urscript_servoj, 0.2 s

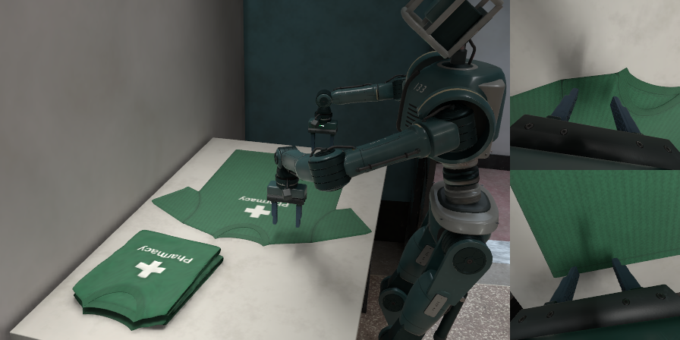R joints 25 67 -33 80 70 -81 -83, 415 -514 863, -1 0 -100, 100 -6 -1, 61. L joints 75 26 -99 89 -104 75 -29, 462 94 865, -1 0 -100, 100 -7 -1, 60. Torso joints 462. Base. Camera 256 1462 1658, 20 -89 -41, -98 -21 -1
servoj([0.4423, 1.1693, -0.5842, 1.3958, 1.2258, -1.4164, -1.4531]) # right
rq_move(114) # right
servoj([1.3030, 0.4557, -1.7245, 1.5468, -1.8088, 1.3039, -0.5020]) # left
rq_move(117) # left
set_torso([0.462])
set_base([0.000, 0.000, 0.0000])

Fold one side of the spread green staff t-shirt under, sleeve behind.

servoj([0.4361, 1.1664, -0.5859, 1.3908, 1.2241, -1.4074, -1.4558]) # right
servoj([1.2962, 0.4503, -1.7276, 1.5410, -1.8143, 1.2983, -0.5004]) # left
